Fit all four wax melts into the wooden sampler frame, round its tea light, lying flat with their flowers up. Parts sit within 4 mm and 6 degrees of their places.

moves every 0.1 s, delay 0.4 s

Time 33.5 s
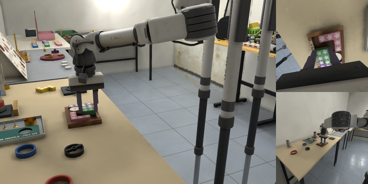C520 R456595462500600500405500468041e540518431

R500500500500500500506
hold
hold
hold
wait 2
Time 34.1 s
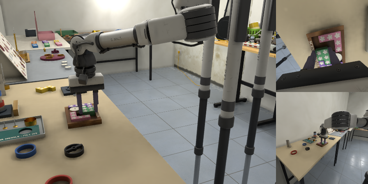C520 R456596463500600500405500468046e540518431

hold
R500494500
R499486501500500500510
R493479507500501500500
R486477514500503500500
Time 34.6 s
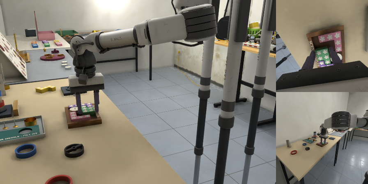C520 R456596463500600500405500468047e540518431

R477482524500506500500
R470489531500510500500
R466495534500513500500
R466499533500514500500
